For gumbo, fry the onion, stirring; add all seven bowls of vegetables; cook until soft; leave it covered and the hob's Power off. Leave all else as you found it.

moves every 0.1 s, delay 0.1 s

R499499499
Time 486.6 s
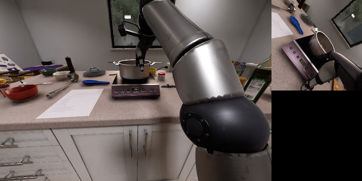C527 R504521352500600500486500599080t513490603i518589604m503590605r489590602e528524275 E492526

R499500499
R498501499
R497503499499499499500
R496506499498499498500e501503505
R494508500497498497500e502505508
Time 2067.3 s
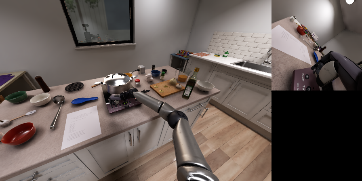C536 R454618370457590506411456513000t518537568i515540604m505537562r491534555e548591316 E476535

R500521508
R499516506
R498512504
R498509503
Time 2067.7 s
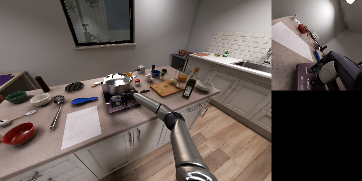C536 R455624372457590506411456512000t518537568i515540604m505537562r491534555e546594316 E476535

R498507503
hold
hold
R500499499
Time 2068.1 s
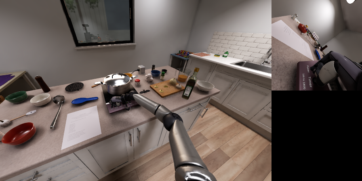C536 R454626374457590506411456512000t518537568i515539604m505537562r491534555e544595317 E476535

R502493496i500501500
R504481490i500502500
R507468484
R509456478i500502501e527481497
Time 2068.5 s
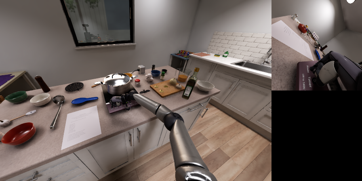C536 R455625373457590506411456512000t518537568i515539604m505537562r491534555e546594316 E476535

R511451474i500501500e528480496
R511449473
R511448473i500501500
R511448473i499500500
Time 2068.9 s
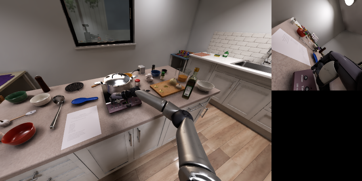C536 R458611366457590506411456512000t518537568i515539604m505537562r491534555e554588315 E476535

R511448473i500499500
R511450473
R510453475i500501500
R508462480
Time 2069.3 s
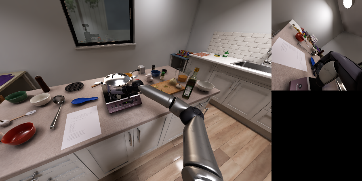C536 R461597359457590506411456512000t518537568i515539604m505537562r491534555e561580314 E476535

R506473485e508493496
R503484491
hold
hold
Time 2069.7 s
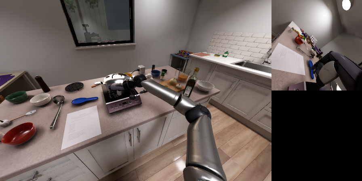C536 R464585353457590506411456512000t518537568i515540604m505537562r491534555e564576312 E476535

hold
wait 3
Rt500501502i500502501m500500501
Rt499499515i499514504m500501510r500499504
Rt497484532i500532504m499509527r500502523
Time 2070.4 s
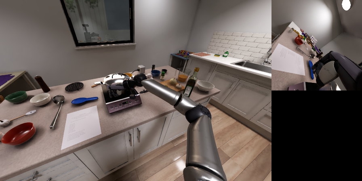C536 R464585353457590506411456512000t518537569i514542605m505537563r491534555e564576312 E476535

Rt496464534i502541499m498533539r498524543
Rt496455522i503531498m498550532r497548542
Rt498466507i503523496m499539517r497550526
Rt499482499i502512497m500524503r500538506
